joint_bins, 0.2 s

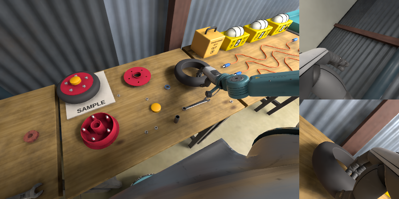R joints 78 93 -111 120 -16 -41 110, 440 -470 67, 38 -10 -92, 89 -22 39, 36, tips 15 23 124, 21 73 125, 4 74 126. L joints 31 99 21 133 34 -80 145, 435 437 631, 100 -9 2, -8 -96 -26, 96, tips 15 12 123, 21 -106 124, 4 -106 125. Torso joints 309. Base. Head -25 54. Camera 135 -32 535, 53 -25 -81, -42 -91 0

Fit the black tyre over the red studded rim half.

131 142 149 149 167 138 83 55 128 128 128 128 128 128 128 128 128 127 129 128 128 128 128 129 255 128 128 128 128 128 128 128 128 128 128 128 128 128 128 128
